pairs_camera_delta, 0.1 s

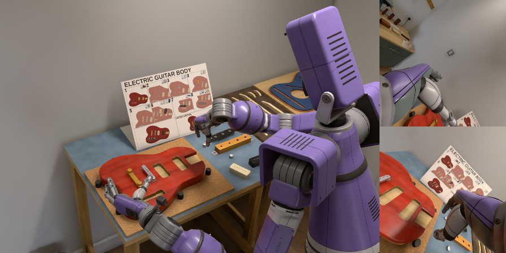R 52 48 1682, 5 77 63, -55 -51 67, 31, tips 15 15 124, 15 78 125, 6 44 74, -10 40 66. L -177 158 1267, -5 -59 81, 100 -9 0, 96, tips 15 12 123, 21 -106 124, 4 -106 125, -13 -107 122. Base. Camera 1181, 5 -81 -58

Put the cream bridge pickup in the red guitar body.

R: position x=+3 y=+4 z=+2 rotation rx=-0.4 ry=-1.1 rz=-2.0 grip=+1 thumb thumb_x=+0 thumb_y=+0 thumb_z=+0 index index_x=+0 index_y=+0 index_z=+0 middle middle_x=+0 middle_y=+0 middle_z=+0 ring ring_x=-1 ring_y=+0 ring_z=+0 | base forward=+0 left=+0 turn_left=+0.0
